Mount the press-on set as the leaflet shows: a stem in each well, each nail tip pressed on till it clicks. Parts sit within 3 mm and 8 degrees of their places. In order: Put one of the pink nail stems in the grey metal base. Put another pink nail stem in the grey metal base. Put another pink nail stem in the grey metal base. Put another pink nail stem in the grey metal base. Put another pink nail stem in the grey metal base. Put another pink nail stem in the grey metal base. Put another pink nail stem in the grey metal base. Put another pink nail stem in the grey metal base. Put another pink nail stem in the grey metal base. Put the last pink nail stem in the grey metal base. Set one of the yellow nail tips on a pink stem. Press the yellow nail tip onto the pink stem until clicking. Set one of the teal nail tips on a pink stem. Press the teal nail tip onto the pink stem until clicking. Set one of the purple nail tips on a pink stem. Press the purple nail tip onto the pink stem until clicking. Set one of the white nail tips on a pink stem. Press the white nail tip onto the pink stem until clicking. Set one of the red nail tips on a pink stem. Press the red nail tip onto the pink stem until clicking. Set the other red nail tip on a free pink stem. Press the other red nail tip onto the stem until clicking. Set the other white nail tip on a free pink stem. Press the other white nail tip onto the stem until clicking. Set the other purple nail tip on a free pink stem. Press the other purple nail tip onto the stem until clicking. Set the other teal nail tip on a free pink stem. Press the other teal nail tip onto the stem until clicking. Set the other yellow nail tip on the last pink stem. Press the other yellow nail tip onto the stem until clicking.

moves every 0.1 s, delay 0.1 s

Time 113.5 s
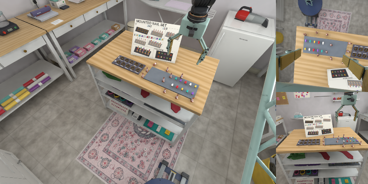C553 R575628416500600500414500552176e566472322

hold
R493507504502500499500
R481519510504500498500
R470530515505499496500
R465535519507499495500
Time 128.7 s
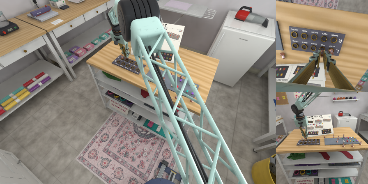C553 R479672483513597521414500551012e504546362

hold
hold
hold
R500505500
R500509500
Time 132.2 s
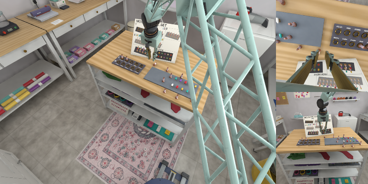C553 R538663461512597522414499551030e539507352

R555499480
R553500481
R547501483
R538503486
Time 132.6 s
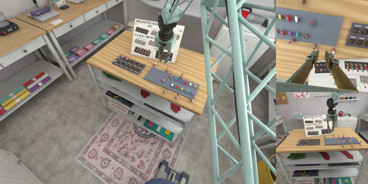C553 R557663455512597522414499551030e549502349

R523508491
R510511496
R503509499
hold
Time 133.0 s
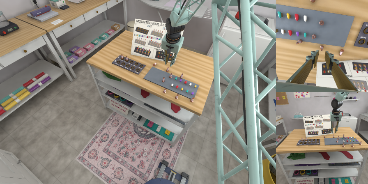C553 R566666451512597521414499551030e556501349

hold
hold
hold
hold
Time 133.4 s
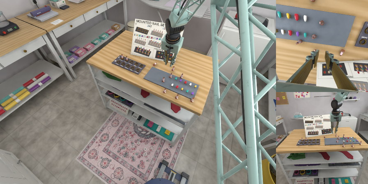C553 R566667451513597521414500551030e555502349

R516500505
R530500511
R532501511
R522500509
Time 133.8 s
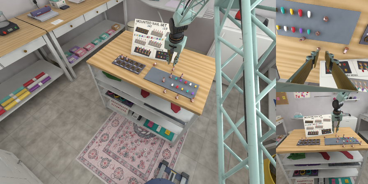C553 R573667454513597521414500551030e558503350

R511499504
hold
hold
hold
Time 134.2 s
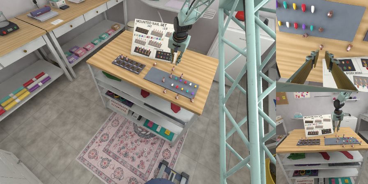C553 R578667455512597521414500551030e563505351

hold
hold
R501509497
R503519494
R503526494
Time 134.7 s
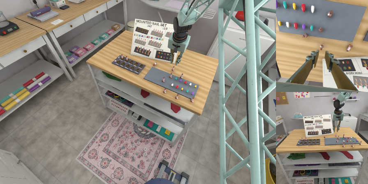C553 R578667455513597521414500551030e563505351

R501525497
R499521499
R500516500
R500508500
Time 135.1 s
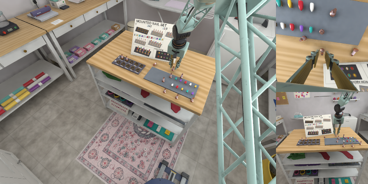C553 R578678453513597521414500551030e563511355

R500503500
hold
R500500500500500500470
hold
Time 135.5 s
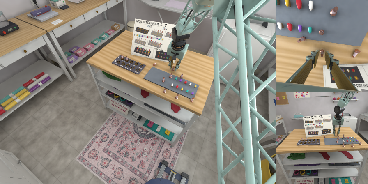C553 R578680453513597521414500551030e563512355

hold
hold
hold
hold
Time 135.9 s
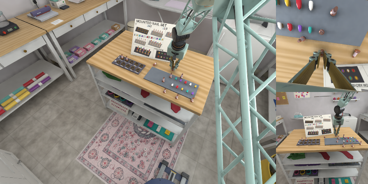C553 R578680454513597521414500551012e563512355

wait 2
R500482500
R498465501
R488453502
R476458506
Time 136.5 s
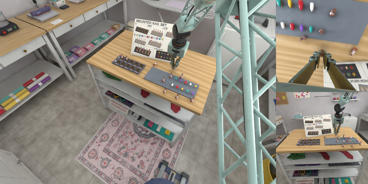C553 R578673454513597522414500551012e563507353

R461473510
R450486513
R445499516
R444501515
